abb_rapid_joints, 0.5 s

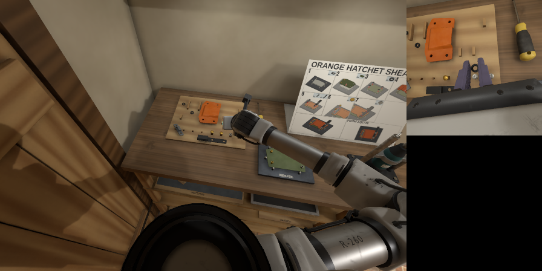R joints 89 87 -104 128 -137 55 60, 724 -175 82, 67 -7 -74, -10 -99 0, 16. Torso joints 657. Base. Camera 244 -6 641, 61 -5 -79, -9 -100 0
MoveAbsJ [89.1,87.0,-103.8,127.6,-137.3,54.7,60.2], vmax, fine, tool0;
g_MoveTo 15.7;
Set_torso [657.0];
Set_base [0.0,0.0,0.0];

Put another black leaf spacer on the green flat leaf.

MoveAbsJ [105.5,89.5,-106.5,128.9,-135.4,47.2,54.6], vmax, fine, tool0;
g_MoveTo 0.0;
Set_torso [658.0];
Set_base [-0.1,-0.1,0.0];
